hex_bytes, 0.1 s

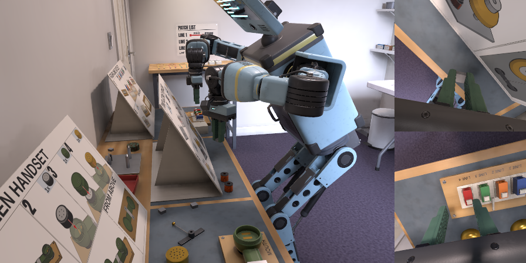R -14 383 1485, 0 100 0, 12 0 -99, 40. L 61 394 1014, -2 100 0, -69 -1 73, 15. Base. Camera 460, -1 34 94, 100 3 0

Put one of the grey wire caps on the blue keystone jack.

8017127AD800800800A2E76292F7B381B7F9885FFF800800800
